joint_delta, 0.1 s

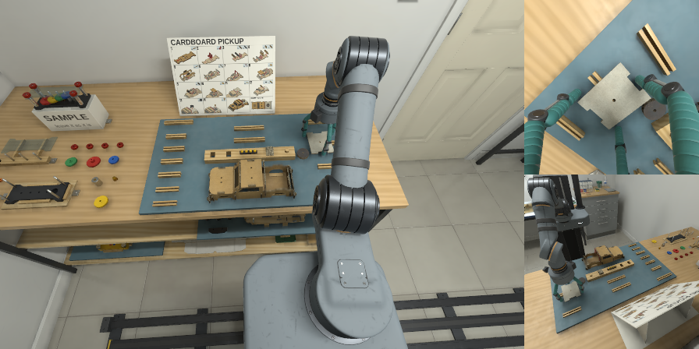R joints 4 8 53 85 -13 49 -117, 636 -101 32, -1 0 -100, -100 -3 1, 116. Torso joints 774. Base. Camera 10 164 775, 54 -3 -84, -6 -100 0

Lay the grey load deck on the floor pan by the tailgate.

R499501498504503492501500 B500500500
